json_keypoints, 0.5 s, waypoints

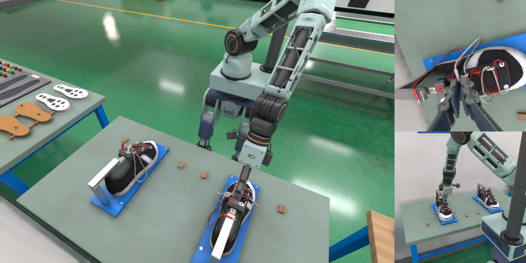R 567 200 133, 45 -2 -89, -89 2 -45, 4. Base. Camera 892 206 698, -64 -30 -71, -44 90 2
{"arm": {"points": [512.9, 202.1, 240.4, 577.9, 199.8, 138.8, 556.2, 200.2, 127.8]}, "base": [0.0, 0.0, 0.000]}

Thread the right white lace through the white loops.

{"arm": {"points": [514.0, 201.8, 237.9, 585.8, 199.6, 139.8, 550.7, 200.3, 122.0]}}
